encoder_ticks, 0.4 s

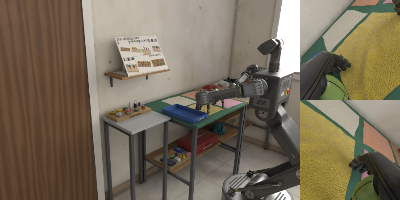R joints 90 34 -115 120 -146 79 -71, 465 -113 19, 10 -2 -99, 99 -14 10, 85, tips 15 -3 124, 21 97 126, 4 96 125, -12 97 122, -28 96 107. L joints 73 43 -95 119 28 -67 75, 474 96 20, 12 -2 -99, -96 26 -12, 87, tips 16 5 124, 21 -96 126, 4 -96 125, -13 -97 121, -27 -94 107. Torso joints 363. Base. Camera -538 1677 711, 68 -66 -31, -69 -72 0
3075,2434,743,3418,384,2949,1243,85,15,-3,124,21,97,126,4,96,125,-12,97,122,-28,96,107,2880,2534,971,3407,2368,1286,2905,87,16,5,124,21,-96,126,4,-96,125,-13,-97,121,-27,-94,107,363,0,0,2048

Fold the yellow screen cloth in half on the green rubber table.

3079,2434,743,3421,386,2952,1241,91,14,-9,123,21,97,125,4,96,125,-13,98,122,-28,97,106,2881,2536,972,3412,2367,1284,2906,92,17,11,122,21,-97,125,4,-97,125,-13,-97,121,-28,-97,106,363,0,0,2048
